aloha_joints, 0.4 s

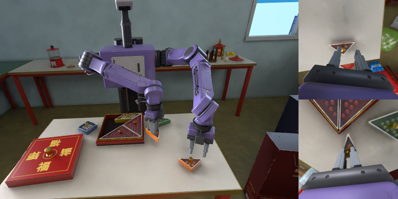R joints 108 -11 62 64 -35 -84 30, 497 122 89, 1 0 -100, -87 49 -1, 16. L joints 110 22 37 53 -21 -83 12, 653 288 86, 0 0 -100, 42 91 0, 42. Torso joints 684. Base. Camera 1137 66 606, -88 5 -48, 7 100 -3
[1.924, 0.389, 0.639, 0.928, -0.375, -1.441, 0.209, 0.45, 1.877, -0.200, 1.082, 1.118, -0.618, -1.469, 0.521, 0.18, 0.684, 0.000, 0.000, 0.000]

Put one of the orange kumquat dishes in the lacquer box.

[1.893, 0.353, 0.647, 0.940, -0.399, -1.385, 0.201, 0.45, 2.107, 0.172, 0.993, 1.648, -0.647, -1.323, 0.765, 0.00, 0.684, 0.000, 0.000, 0.000]
